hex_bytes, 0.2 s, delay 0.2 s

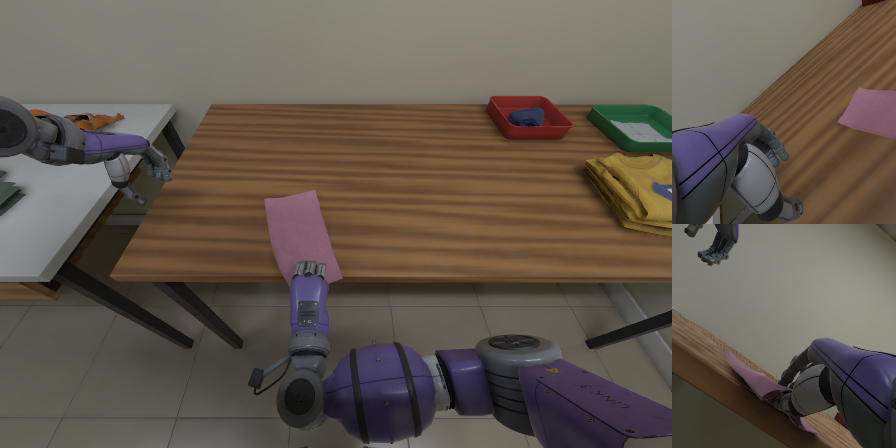R -57 493 249, 1 65 76, -1 -76 65, 1, tips 16 46 124, 21 68 124, 4 55 127, -13 55 121. L -348 343 362, 0 100 0, -22 0 -97, 50, tips 15 -15 124, 21 -79 125, 4 -80 126, -13 -80 121. Base. Head 0 52. Camera 507, 0 78 62, 100 0 0

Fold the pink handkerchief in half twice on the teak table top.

7F88AE7A39007D47C8FFF8018297F28007E58027FE7E77FC8008008008008008008008008007AB800800800800800800800800800800800800800800800800800
